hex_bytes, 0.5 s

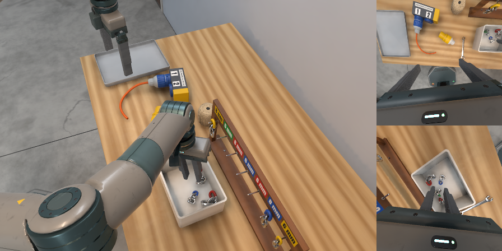R 16 781 413, 16 98 -7, -94 17 30, 29. L -212 580 706, 0 100 0, 55 0 -84, 128. Camera 900, 0 79 61, 100 0 0

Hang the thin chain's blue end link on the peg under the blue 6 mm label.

7F18198707D980183CC5D800800800800800800000
